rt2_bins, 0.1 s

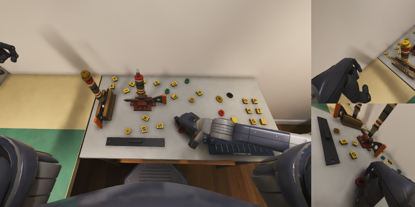R 321 -128 771, -4 5 -100, 78 63 0, 25, tips 16 19 106, 17 74 107, 7 44 74, -10 40 66, -22 39 59. L 419 499 1079, -1 -9 -100, -98 18 0, 26, tips 16 -19 107, 16 -75 108, 6 -44 74, -10 -40 66, -21 -39 59. Base. Head 1 60. Camera 99 2 1410, 50 1 -87, 2 -100 0

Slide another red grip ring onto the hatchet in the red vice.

0 128 128 124 128 128 128 190 128 128 128 128 128 128 128 128 128 128 128 128 128 128 128 128 128 128 128 128 128 188 128 128 128 128 128 128 128 128 128 128 128 128 128 128 128 128 128 128 128 128
